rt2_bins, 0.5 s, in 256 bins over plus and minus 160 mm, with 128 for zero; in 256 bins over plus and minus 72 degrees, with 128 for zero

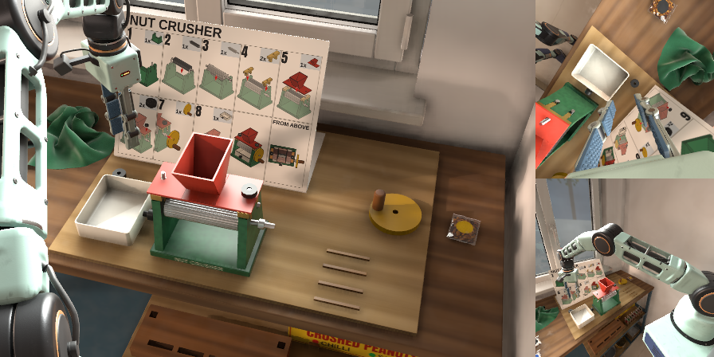R 567 378 155, -2 0 -100, 33 94 -1, 44. Base. Camera -100 -344 948, 61 37 -70, 52 -85 0

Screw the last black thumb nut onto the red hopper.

0 126 156 73 128 127 183 173 128 128 128
